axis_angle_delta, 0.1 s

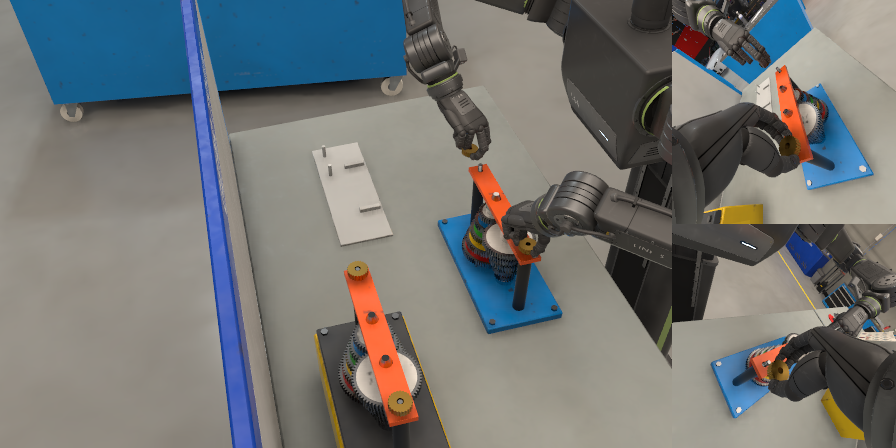R 358 -6 204, 0 0 -100, -47 88 -1, 22, tips 13 22 104, 21 58 105, 5 57 105, -9 36 47, -18 35 43. L 341 232 178, 0 0 -100, -25 97 0, 23, tips 13 -23 104, 20 -59 105, 5 -57 105, -9 -36 47, -19 -35 43. Base. Camera 756 980 1047, -10 -71 -70, -97 21 -8

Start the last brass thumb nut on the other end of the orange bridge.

right position: -1.6 1.2 1.1; rotation: 0.18 0.15 0.97 1.6; gripper: 0.8; thumb: 0.2 1.6 -0.4; index: -0.1 -0.9 -0.2; middle: 0.0 -0.7 -0.2; ring: 0.0 0.0 0.0; little: 0.1 0.0 0.0
left position: 0.0 0.0 0.0; gripper: 0.8; thumb: 0.1 -1.7 -0.5; index: -0.2 1.0 -0.3; middle: 0.0 0.8 -0.3; ring: 0.0 0.1 0.0; little: 0.0 0.0 0.0
base: 0.0 0.0 0.0
